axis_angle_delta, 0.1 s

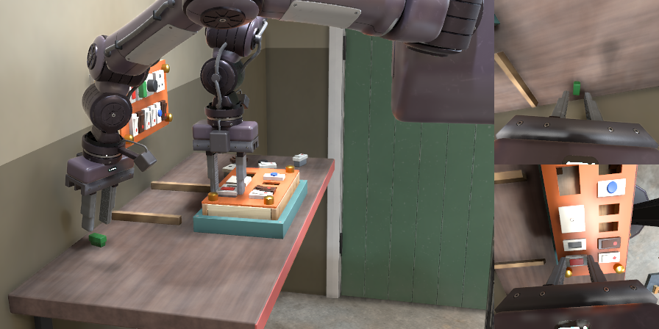R 427 76 73, 0 -1 -100, -100 -1 0, 39. L 618 224 49, 23 -8 -97, 32 95 0, 29. Base. Camera 98 1119 432, 26 -92 -28, -96 -26 -3

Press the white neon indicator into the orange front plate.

right position: 0.0 0.0 -1.2; gripper: 0.0
left position: 0.0 0.0 0.0
base: 0.0 0.0 0.0
